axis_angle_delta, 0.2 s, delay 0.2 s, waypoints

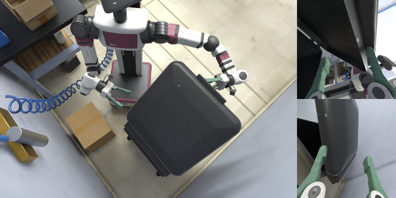R 422 53 980, 36 92 -18, 85 -24 47, 100. L 351 450 1064, 38 -93 4, -18 -3 98, 100. Camera 751 168 2014, -31 1 -95, -8 100 4

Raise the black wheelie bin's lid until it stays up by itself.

right position: 0.1 -0.1 0.0; rotation: 0.96 -0.23 0.13 0.1
left position: 4.4 -4.7 7.0; rotation: 0.63 -0.45 -0.63 6.4; gripper: 10.0
